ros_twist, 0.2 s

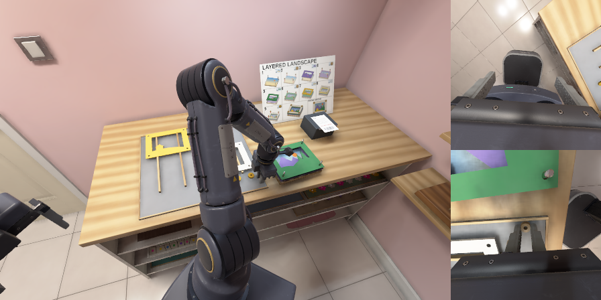R 71 -544 21, 0 0 -100, -67 74 0, 16. L 377 -12 291, 0 0 -100, 0 -100 0, 110. Base. Head -64 48. Camera 6 -73 691, 29 -61 -74, -90 -43 0

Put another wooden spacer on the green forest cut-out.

right_twist: {linear: {x: -0.005, y: 0.002, z: 0.060}, angular: {x: 0.00, y: 0.00, z: 0.00}}
right_gripper: {position: 0.000}
left_twist: {linear: {x: 0.000, y: 0.000, z: 0.000}, angular: {x: 0.00, y: 0.00, z: 0.00}}
left_gripper: {position: 0.110}
cmd_vel: {linear: {x: 0.000, y: 0.000}, angular: {z: 0.00}}
head: {pan: 0.00, tilt: 0.00}
